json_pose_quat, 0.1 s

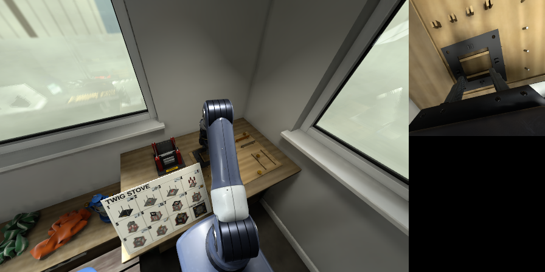R 575 -161 89, 0 0 -100, -100 0 0, 58. Base. Camera 16 117 813, 66 -31 -69, -43 -90 0
{"arm": {"position": [0.575, -0.161, 0.089], "rotation": [0.001, 0.708, -0.706, -0.002], "gripper": 0.058}, "base": [0.000, 0.000, 0.000]}

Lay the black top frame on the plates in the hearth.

{"arm": {"position": [0.576, -0.164, 0.066], "rotation": [0.001, 0.708, -0.707, 0.001]}}
